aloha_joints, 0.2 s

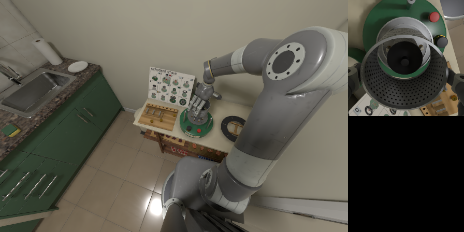R joints 10 22 26 111 -28 58 -141, 537 105 1078, -1 0 -100, -85 53 1, 113, tips 0 -71 176, 30 95 176, 0 65 178, -30 98 176. Torso joints 854. Base. Camera 8 173 1709, 53 12 -84, 23 -97 0
[0.170, 0.393, 0.454, 1.942, -0.486, 1.015, -2.460, 0.74, 0.000, -0.071, 0.176, 0.030, 0.095, 0.176, 0.000, 0.065, 0.178, -0.030, 0.098, 0.176, 0.854, 0.000, 0.000, 0.000]

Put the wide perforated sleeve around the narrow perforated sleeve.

[0.158, 0.453, 0.440, 1.972, -0.493, 0.908, -2.407, 0.65, 0.000, -0.053, 0.177, 0.030, 0.095, 0.176, 0.000, 0.037, 0.177, -0.030, 0.097, 0.176, 0.854, 0.000, 0.000, 0.000]
